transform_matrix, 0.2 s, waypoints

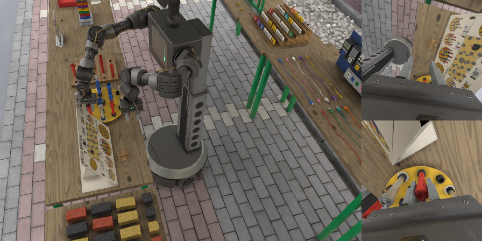R 592 -23 929, 1 0 -100, 91 -42 0, 26. L 421 320 1124, 0 0 -100, 98 -19 0, 42. Base. Camera 703 1362 2343, -31 -58 -75, -90 43 4
right matrix: 0.422 0.906 0.005 0.592 0.906 -0.422 0.002 -0.023 0.004 0.004 -1.000 0.929; gripper: 0.026
left matrix: 0.192 0.981 -0.001 0.421 0.981 -0.192 0.002 0.320 0.001 -0.002 -1.000 1.124; gripper: 0.042
base: 0.000 0.000 0.000

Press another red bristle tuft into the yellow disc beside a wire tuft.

right matrix: 0.426 0.905 0.001 0.592 0.905 -0.426 -0.001 -0.023 -0.001 0.001 -1.000 0.931; gripper: 0.042
left matrix: 0.185 0.983 0.000 0.419 0.983 -0.185 0.002 0.319 0.002 0.000 -1.000 1.124
